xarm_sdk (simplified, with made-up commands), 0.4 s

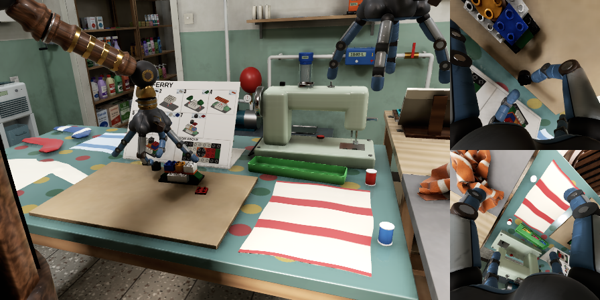R 648 -362 1102, 0 0 -100, 0 100 0, 195, tips 0 -110 179, 109 0 179, 0 109 179, -109 0 179. L 626 302 802, 0 0 -100, -97 -25 0, 41, tips 0 31 163, 143 0 160, 0 -30 162, -146 0 158. Camera -168 -441 1225, 81 48 -35, 49 -87 -5
right.set_servo_cartesian([647.8, -362.0, 1102.3, -179.9, -0.1, -180.0])
right.set_gripper_position(850)
right.move_thumb(0.0, -109.6, 178.9)
right.move_index(109.4, 0.0, 179.0)
right.move_middle(0.0, 109.4, 179.0)
right.move_ring(-109.4, 0.0, 179.0)
left.set_servo_cartesian([626.4, 302.3, 801.7, 179.9, 0.0, -75.6])
left.set_gripper_position(179)
left.move_thumb(0.0, 30.5, 162.8)
left.move_index(143.0, 0.0, 160.3)
left.move_middle(-0.3, -30.3, 162.3)
left.move_ring(-145.8, 0.0, 157.8)

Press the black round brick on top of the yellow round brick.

right.set_servo_cartesian([647.9, -362.1, 1102.2, -179.9, -0.2, -180.1])
left.set_servo_cartesian([625.5, 299.9, 781.4, 180.0, 0.0, -75.6])
left.set_gripper_position(139)
left.move_thumb(0.0, 25.5, 162.8)
left.move_index(146.8, 0.0, 156.6)
left.move_middle(-0.3, -26.4, 162.3)
left.move_ring(-145.8, 0.0, 158.0)
